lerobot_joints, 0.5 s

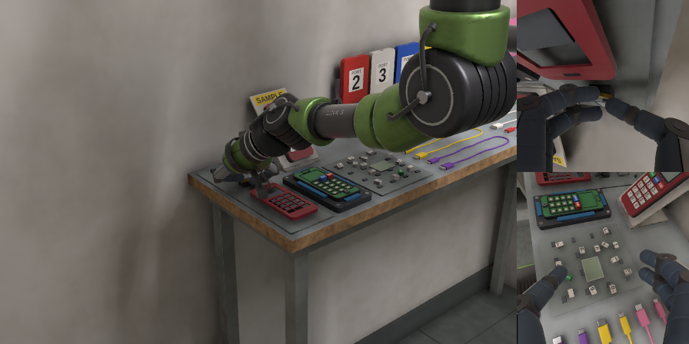R joints 8 -7 92 42 -114 -6, 413 -106 82, 31 65 -69, 95 -27 18, 85, tips 0 -51 146, 12 50 146, -12 50 146. L joints -4 -10 84 -43 -31 -63, 531 185 16, 60 -36 -71, 42 90 -10, 4, tips 0 11 130, 12 -12 132, -12 -7 130. Torso joints 775. Base. Camera -349 811 534, 72 -54 -42, -61 -79 -3
{"right_j1.pos": 8.4, "right_j2.pos": -6.6, "right_j3.pos": 91.8, "right_j4.pos": 41.7, "right_j5.pos": -114.0, "right_j6.pos": -5.7, "right_grip.pos": 67, "right_thumb_x.pos": 0.0, "right_thumb_y.pos": -51.3, "right_thumb_z.pos": 145.9, "right_index_x.pos": 11.5, "right_index_y.pos": 50.5, "right_index_z.pos": 146.4, "right_middle_x.pos": -11.5, "right_middle_y.pos": 50.5, "right_middle_z.pos": 146.4, "left_j1.pos": -3.8, "left_j2.pos": -10.4, "left_j3.pos": 83.7, "left_j4.pos": -42.7, "left_j5.pos": -31.3, "left_j6.pos": -63.4, "left_grip.pos": 3, "left_thumb_x.pos": 0.0, "left_thumb_y.pos": 11.3, "left_thumb_z.pos": 129.9, "left_index_x.pos": 11.5, "left_index_y.pos": -12.0, "left_index_z.pos": 131.8, "left_middle_x.pos": -11.5, "left_middle_y.pos": -7.2, "left_middle_z.pos": 129.9, "t1.pos": 775.0, "forward.pos": 0.0, "left.pos": 0.0, "turn_left.pos": 0.0}

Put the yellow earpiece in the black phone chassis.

{"right_j1.pos": 8.4, "right_j2.pos": -6.6, "right_j3.pos": 91.8, "right_j4.pos": 41.7, "right_j5.pos": -114.0, "right_j6.pos": -5.7, "right_grip.pos": 67, "right_thumb_x.pos": 0.0, "right_thumb_y.pos": -51.6, "right_thumb_z.pos": 145.8, "right_index_x.pos": 11.5, "right_index_y.pos": 50.5, "right_index_z.pos": 147.1, "right_middle_x.pos": -11.5, "right_middle_y.pos": 50.5, "right_middle_z.pos": 147.1, "left_j1.pos": -3.8, "left_j2.pos": -10.9, "left_j3.pos": 85.5, "left_j4.pos": -41.2, "left_j5.pos": -32.3, "left_j6.pos": -65.1, "left_grip.pos": 0, "left_thumb_x.pos": 0.0, "left_thumb_y.pos": 8.2, "left_thumb_z.pos": 128.4, "left_index_x.pos": 11.5, "left_index_y.pos": -8.0, "left_index_z.pos": 129.9, "left_middle_x.pos": -11.5, "left_middle_y.pos": -6.8, "left_middle_z.pos": 130.3, "t1.pos": 775.0, "forward.pos": 0.0, "left.pos": -0.1, "turn_left.pos": 0.0}
